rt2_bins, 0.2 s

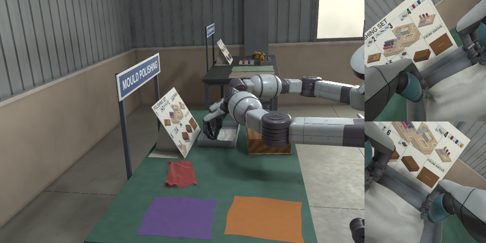R 884 -436 39, 0 0 -100, 100 -1 0, 0, tips 21 48 154, 32 62 155, 6 61 155. L 886 -248 42, 0 0 -100, -100 1 0, 0, tips 20 -47 154, 25 -64 155, 6 -60 153. Base. Camera 628 1549 733, 22 -92 -31, -98 -21 -6

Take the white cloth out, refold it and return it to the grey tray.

0 130 128 125 128 128 128 255 128 128 128 128 128 128 128 128 128 131 129 125 128 128 128 254 128 128 128 128 128 128 128 128 128 128 128 128
